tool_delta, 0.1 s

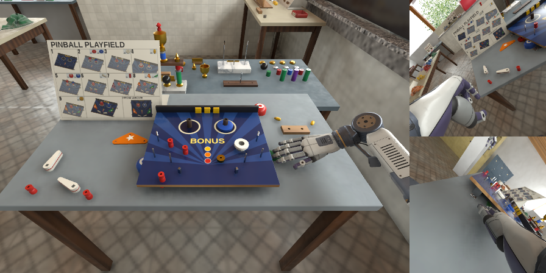R 329 556 435, -22 97 10, -98 -21 -5, 27, tips 55 104 74, 27 144 97, 3 149 106, -16 143 100, -40 123 85. L -499 323 142, 0 100 0, 11 0 -99, 15, tips 16 -26 124, 15 -68 126, 6 -44 74, -10 -40 66, -21 -39 60. Base. Head -13 44. Camera 1330, 0 70 72, 100 0 0

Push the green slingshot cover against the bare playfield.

R498503484502501500496t500500500i500499500m501491508r499502498l500500500 L500500500t500500500i500500500m500500500r500500499l500500500
